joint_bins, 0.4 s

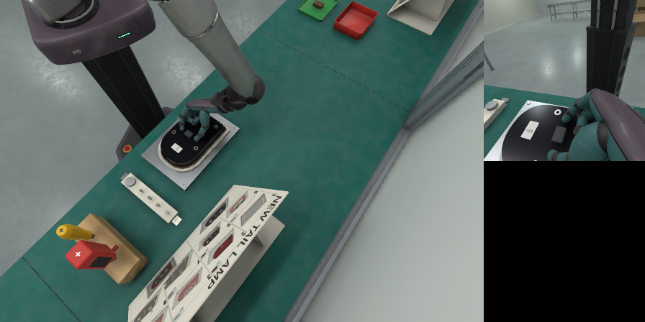R joints -31 74 16 85 147 -80 58, 357 135 67, 27 -62 -74, -91 -41 2, 28, tips 16 16 124, 15 76 126, 6 43 71, -10 41 61, -21 39 56. Torso joints 816. Base. Camera 773 98 753, -34 18 -92, 47 88 0

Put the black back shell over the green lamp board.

125 122 128 138 120 131 125 77 127 129 128 128 128 128 128 128 129 128 127 129 128 128 130 128 128 128 128
